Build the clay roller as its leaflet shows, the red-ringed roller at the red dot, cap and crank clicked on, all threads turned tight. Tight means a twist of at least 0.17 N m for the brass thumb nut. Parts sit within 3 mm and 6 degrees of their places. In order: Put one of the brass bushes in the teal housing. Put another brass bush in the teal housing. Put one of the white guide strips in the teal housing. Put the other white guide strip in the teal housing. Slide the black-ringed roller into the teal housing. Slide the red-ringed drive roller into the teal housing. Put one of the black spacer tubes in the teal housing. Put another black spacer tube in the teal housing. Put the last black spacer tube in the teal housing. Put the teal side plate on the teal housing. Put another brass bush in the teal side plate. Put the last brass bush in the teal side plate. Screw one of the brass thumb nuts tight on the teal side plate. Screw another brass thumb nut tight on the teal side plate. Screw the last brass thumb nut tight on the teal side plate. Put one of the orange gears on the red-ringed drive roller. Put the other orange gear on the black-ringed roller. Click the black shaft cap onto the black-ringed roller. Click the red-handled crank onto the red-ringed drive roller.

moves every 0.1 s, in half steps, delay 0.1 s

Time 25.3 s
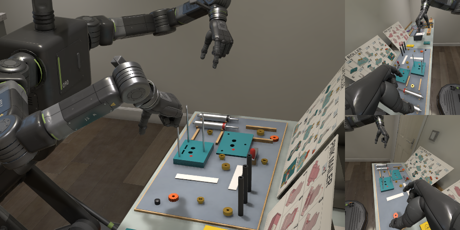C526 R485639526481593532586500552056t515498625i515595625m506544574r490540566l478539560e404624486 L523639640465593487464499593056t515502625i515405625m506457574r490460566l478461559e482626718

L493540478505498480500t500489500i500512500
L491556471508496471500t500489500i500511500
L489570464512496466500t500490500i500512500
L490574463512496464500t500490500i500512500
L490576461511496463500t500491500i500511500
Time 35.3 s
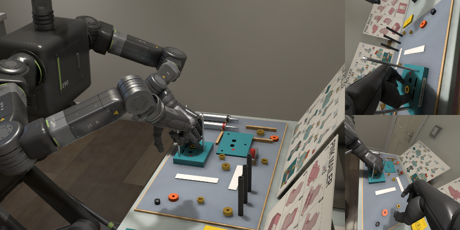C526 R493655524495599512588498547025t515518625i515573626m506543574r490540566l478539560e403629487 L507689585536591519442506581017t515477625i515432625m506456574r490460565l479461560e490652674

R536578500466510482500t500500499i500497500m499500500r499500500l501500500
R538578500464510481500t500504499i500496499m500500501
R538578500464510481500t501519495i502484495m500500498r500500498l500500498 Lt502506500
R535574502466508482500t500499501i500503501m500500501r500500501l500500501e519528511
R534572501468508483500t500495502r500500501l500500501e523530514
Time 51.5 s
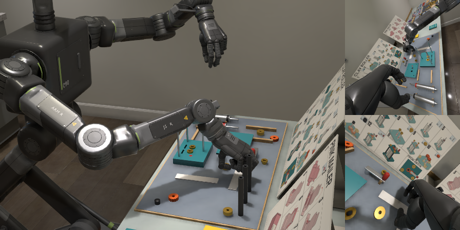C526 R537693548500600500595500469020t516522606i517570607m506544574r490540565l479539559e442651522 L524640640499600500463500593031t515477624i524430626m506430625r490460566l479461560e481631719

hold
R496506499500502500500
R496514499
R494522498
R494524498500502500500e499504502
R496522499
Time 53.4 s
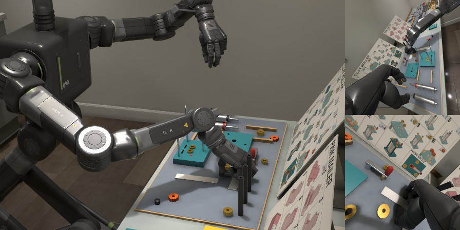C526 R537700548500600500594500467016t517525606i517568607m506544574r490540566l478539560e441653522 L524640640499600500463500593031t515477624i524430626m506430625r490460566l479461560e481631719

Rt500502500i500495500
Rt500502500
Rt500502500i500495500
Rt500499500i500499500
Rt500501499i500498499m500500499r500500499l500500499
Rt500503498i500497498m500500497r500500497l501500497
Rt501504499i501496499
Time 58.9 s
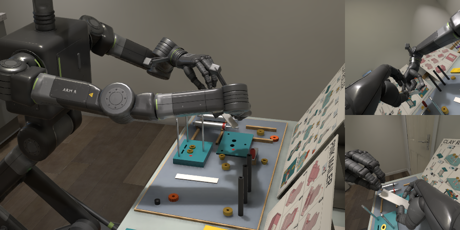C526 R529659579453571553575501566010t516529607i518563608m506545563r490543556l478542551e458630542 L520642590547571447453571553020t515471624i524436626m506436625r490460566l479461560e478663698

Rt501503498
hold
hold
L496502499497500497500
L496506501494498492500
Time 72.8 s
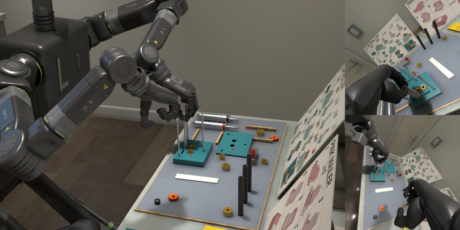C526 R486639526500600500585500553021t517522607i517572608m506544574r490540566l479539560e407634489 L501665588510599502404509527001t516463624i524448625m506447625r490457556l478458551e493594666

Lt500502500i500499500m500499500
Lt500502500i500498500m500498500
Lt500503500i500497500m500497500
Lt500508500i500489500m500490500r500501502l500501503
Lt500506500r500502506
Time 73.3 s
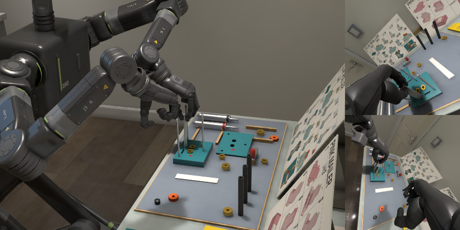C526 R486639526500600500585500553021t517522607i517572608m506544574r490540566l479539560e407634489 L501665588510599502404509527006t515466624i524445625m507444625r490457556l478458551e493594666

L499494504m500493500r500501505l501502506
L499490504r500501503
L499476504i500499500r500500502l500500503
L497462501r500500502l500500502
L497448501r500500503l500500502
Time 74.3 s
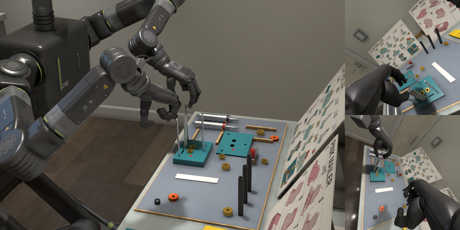C526 R485639526500600500585500553021t517522607i517572608m506544574r490540566l479539560e407634489 L501653588510599502404509528021t515472624i524435625m507435625r490459565l479461560e491587669

hold
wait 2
R506510508500496500500 Lt500499500i500501500m500501500
R514526515500488500500
R529554525500478500500
R541576533500468500500
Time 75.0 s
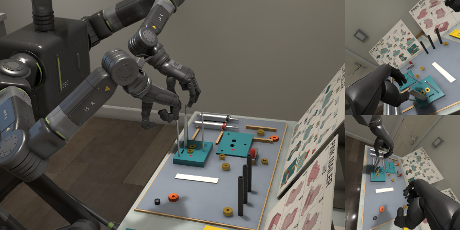C526 R487642527500600500584500555021t517522607i517572608m506544574r490540566l479539560e408636489 L501653588510599502404509527020t516471624i524436625m507436625r490460566l479461560e491587669

R549592540500464500500
R554598544500460500500
R554600544498460499500
R554602544499458497500
R554600544499460497500
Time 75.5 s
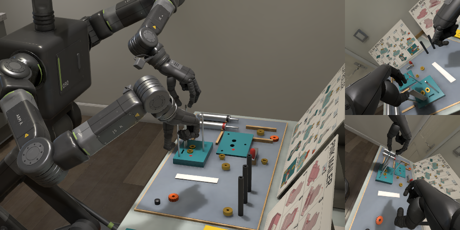C526 R498663535499600500564500577021t517522607i517572608m506544574r490540566l479539560e417645497 L501653588510599502404509527020t516471624i524436625m507436625r490460566l479461560e491587669

R554600544501460498500
R553598544500460500500
R549592540500462500500
R538568532498470499500
R526546522499480497500
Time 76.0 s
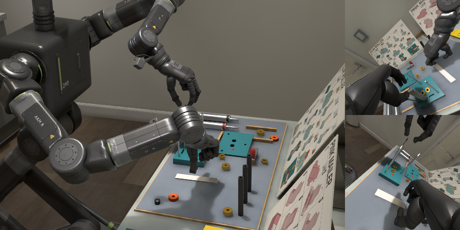C526 R509684544499600500539500592021t517522607i517572608m506544574r490540566l479539560e431653510 L501653588510599502404509527020t516471624i524436625m507436625r490460566l479461560e491587669

R511522510
hold
hold
R497496501
hold
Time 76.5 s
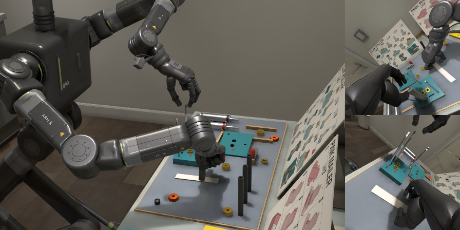C526 R514693548500600500528500596021t517522607i517572608m506544574r490540566l479539560e435654515 L501653588510599502404509527020t516471624i524436625m507436625r490460566l479461560e491587669

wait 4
R498498499
hold
hold
hold
R499506502
R499514502
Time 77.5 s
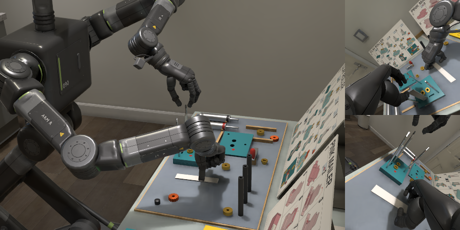C526 R514693548500600500528500596021t517522607i517572608m506544574r490540566l479539560e435654515 L501653588510599502404509527020t516471624i524436625m507436625r490460566l479461560e491587669

R499522502
R499522502
R499520502
R499516502
R499510502
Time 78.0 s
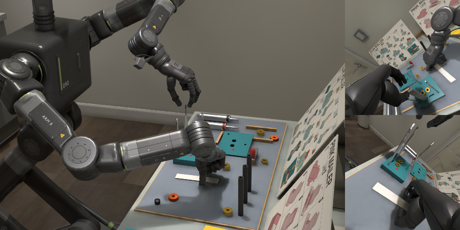C526 R514698548500600500528500596021t517522607i517572608m506544574r490540566l479539560e435655516 L501653588510599502404509527020t516471624i524436625m507436625r490460566l479461560e491587669

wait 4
R497498501
hold
R497500501
Rt500503500i500497500
R499500502t501505500i501495500
Ri501495500
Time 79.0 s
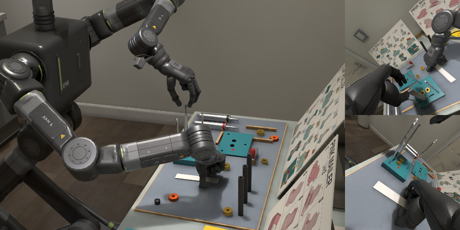C526 R514699548500600500528500596020t517522607i517572608m506544574r490540566l479539560e435656516 L501653588510599502404509527020t516471624i524436625m507436625r490460566l479461560e491587669

Ri501495500
Ri500495500
R498498499t500501500i500495500
Rt500502500i500495500
R498500499i500500501
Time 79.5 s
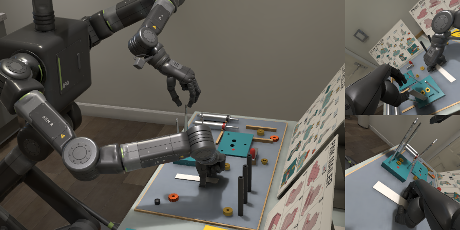C526 R514700548500600500528500596011t518527607i518564608m506544574r490540566l479539560e435656516 L501653588510599502404509527020t516471624i524436625m507436625r490460566l479461560e491587669

Rt500501499i500498499m500500499
Rt500503498i501497498m500500497r500500497l501500498
hold
Rt500504498i501495498m500500497r500500497l501500497
Ri501494498m500500497r500500497l501500497
Rm500500497r500500497
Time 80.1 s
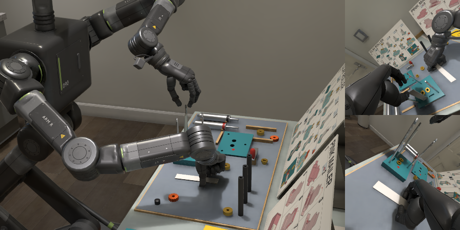C526 R514700548500600500528500596010t518529606i518564608m506544571r490540563l479539557e435656516 L501653588510599502404509527020t516471624i524436625m507436625r490460566l479461560e491587669

Rm500500497r500500497l500500498
Rm500500497r500500497l500500498
R499498502t500506498i501491497m500500497l500501498
Rt500507497i501491496m500500497r500501498
R499498504t500508497i501490496l500501499
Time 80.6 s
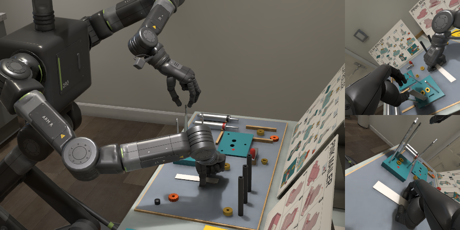C526 R514700548500600500528500596010t518529607i518563608m506544566r491540559l479539554e435656516 L501653588510599502404509527020t516471624i524436625m507436625r490460566l479461560e491587669

R497498503t501509496i502490495m500501498l500501499
Ri502489495r499501499l500501499
hold
hold
R499490502t500509496m500500499r500501499l500501499 L495496496497502497500
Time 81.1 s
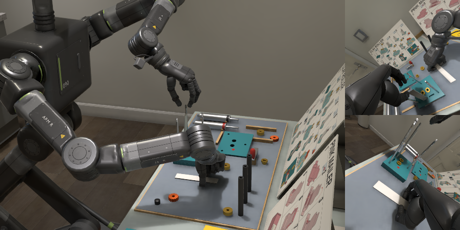C526 R514699548500600500528500596010t518529607i518563608m506545564r490541557l479541552e435656516 L501653588510599502404509527020t516471624i524436625m507436625r490460566l479461560e491587669

R499480502501502503500 L493492491495504490500
R499460504504504508500 L486488480492510480500
R496446505507506517500r500501499 L482482473488514473500
R495436509510510527500 L476480464486516468500
R494438513512514534500 L477478462484516467500
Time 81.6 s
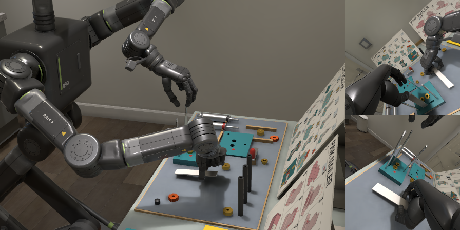C526 R514692549493600503531499595010t518529607i518563608m507545563r490542556l478542551e436654516 L499651584523597495408523533020t516471624i524436625m507436625r490460566l479461560e491586666

R495440515515516537500 L477480462483518464500e493490466
R493442514515516537500 L478480465480518466500
R493442514517514538500 L476480464480520466500
R493442514519514538500 L476480464480518467500
R494444513519516538500 L478482465479518469500
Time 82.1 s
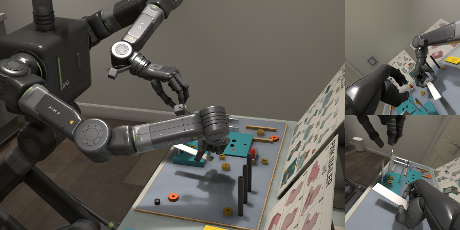C526 R511679552465592517542500591010t518529607i518563608m507545563r490542556l478542551e444645521 L496646574547585477425552540020t516471624i524436625m507436625r490460566l479461560e489585658

R492444512519516536500 L481484468480516472500e498510470
R491446514520514534500 L485486476484514478500e494502475
R492448512519514532500 L488490485488510485500e498502487
R492460510515510524500 L492492493
R494472506511508517500 L496498499497502497500
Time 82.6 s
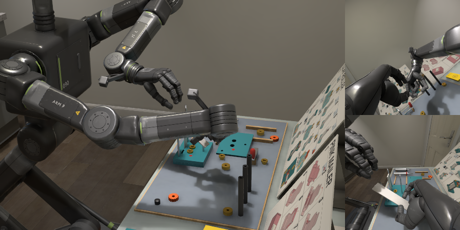C526 R509666555444575535553500585010t518529607i518563608m507545563r490542556l478542551e450639526 L493642567558571461440570539020t516471624i524436625m507436625r490460566l479461560e488586652

hold
R497492503
hold
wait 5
L499502504498500495500
L496508505494502492500
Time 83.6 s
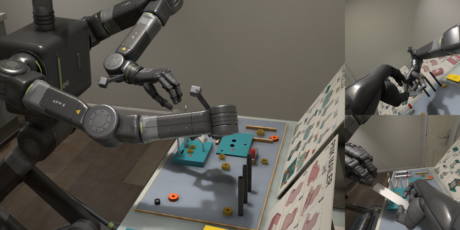C526 R509663556441571539555499583010t518529607i518563608m507545563r490542556l478542551e450638526 L493642566559571460441571539020t516471624i524436625m507436625r490460566l479461560e488587651

L495516507492502487500
L496518505490502486500e511538487
L497520501490502486500e513542488
L502518501491502489500e515544494
L508516496e514538503
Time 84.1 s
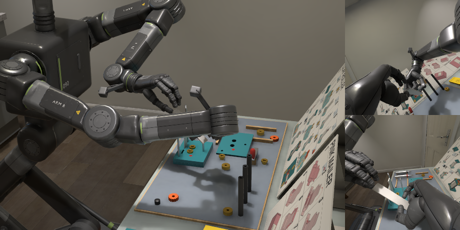C526 R509663556441571539555499583010t518529607i518563608m507545563r490542556l478542551e450638526 L492646567565562455449579535020t516471624i524436625m507436625r490460566l479461560e490593649

L513514494t499498500i500503500m500503500e514534509
L511512493t499496500i500505500m500505500e509530505
L506504496t500496500i500505500m500505500e509522510
Lt500496500i500505500m500505500
Lt500496500i500505500m500505500
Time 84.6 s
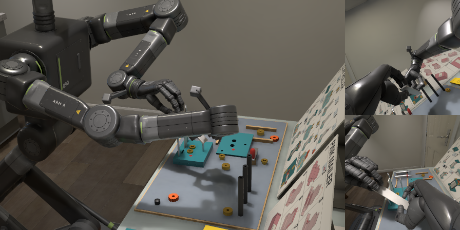C526 R509663556441571539555499583010t518529607i518563608m507545563r490542556l478542551e450638526 L495649565566560454451580534011t515467624i524441625m507441625r490460566l479461560e493600649

Lt500496500i500505500m500505500
Lt500496500i500506500m500505500
L499498502t500496500i500505500m500505500
Lt500499500i500502500m500501500
Lt501492497i499503498m499503498r500500499l500500499
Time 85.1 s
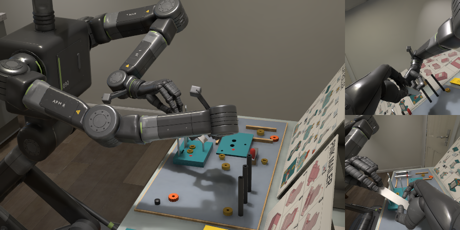C526 R509663556441571539555499583010t518529607i518563608m507545563r490542556l478542551e450638526 L495649565566560454451580534002t515464625i524447626m507447626r490460566l479461560e493601650

Lt502484494i498506497m499506496r500500497l500500497
Lt502479492i497509496m499509495l501500497
Rt500505498i501495498 Lt502481492r500500497
Rt500499500i500499500 Li498510496m499510495r500500497l501499497
R497496501i500501500
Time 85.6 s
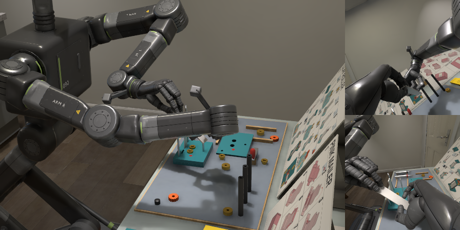C526 R509663556441571539555499583010t518529607i518563608m507545563r490542556l478542551e450638526 L495649565566560454451580534000t515461624i523447625m506447625r490460562l479461556e493601650

Rt500498500i500502500 Lt502482493r500500497
R500494500t500497500i500504500m500500501 L497494503502498501500r500500497l500500498
R505494498498502499500t499493501i499508500m500499505r500498503l500500503 L495486507503496503500
R510488491497504497500t499495499m500498507r500498506l500498505 L491472514508490507500
R515480482494506492500m500498508r500499505l500499503 L486458523514482513500r499499498l500499498
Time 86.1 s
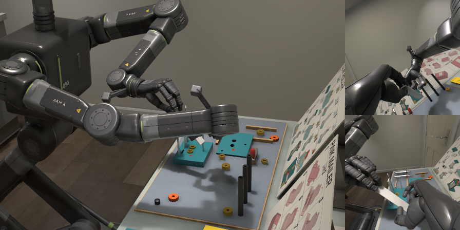C526 R509663555442571539556500583018t518523608i517569608m507544566r490541558l478542553e451637527 L495648566566561456449579535000t515461624i524448625m506447625r491460558l479460553e493601650

R507472473490508486500m500500506r500500503l501498504 L481446530519476519500
R488466466485512482500i500500499m500501504r500500502 L481442531520476522500
R469464462482516479500t500501500r500500502l501499503 L480442533520476522500r500498499l500499499e485452506
R452462460479518476500r500500502l500500502e420530409 L481440531522474522500e482450502
R446460460478520473500m500500501r500500502l500500502 L480444533521474524500e473440497
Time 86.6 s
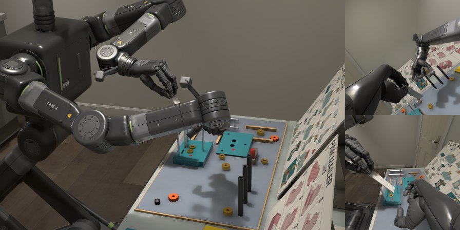C526 R510657549453580537562500579021t517522606i517571607m506544573r490541563l479539558e445638518 L491638572561575475434566535000t515461624i524448625m506447625r490459556l479459551e491593652

R444460461476520473500r500500502 L480460533521474524500e473442497
R447460463475520474500r500500502 L483490530518478521500e474446495
R447460463474520476500 L488536523513484517500e476464483
R447460463474520478500 L494578517507490511500e485490471
R447460463474520478500 L497604509e499522461
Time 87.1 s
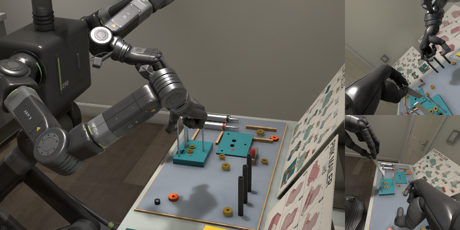C526 R497648537479595524575500566020t517523606i517571607m506544574r490541566l479539560e426640500 L486635580549587498417547529000t515461624i524448625m506447625r490458556l478459551e485581650

R449462463471518479500 L498614506e509548456
R450462466471518479500 L499610502e513560458
R455466470474516483500 L499592502e509556463
R465474477481514487500 L499560504e513550481
R477484486487508494500 L499534504e510536491
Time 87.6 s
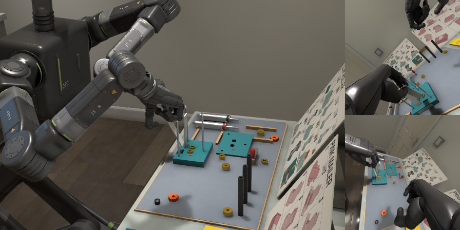C526 R487641527498600504584500554020t517523606i517571607m506544574r490541566l479539560e410636491 L486660580548588500416546528000t515461624i524448625m506447625r490458556l478459551e486590641

R489492496 Le507522498
R497496503498500499500
hold
hold
L497498501
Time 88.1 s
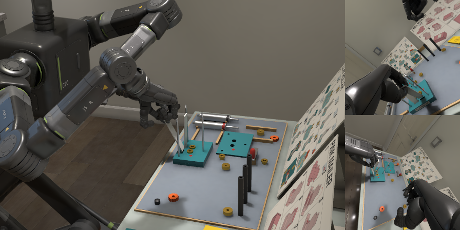C526 R485639526500600500585500552020t517523606i517571607m506544574r490541566l479539560e407635489 L486663581548588499416546528000t515461624i524448625m506447625r490458556l478459551e488595640

hold
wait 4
L499500504500498500500
L496504505501498498500e504518495
L496506505501498498500e507524498
L497508503e505518498
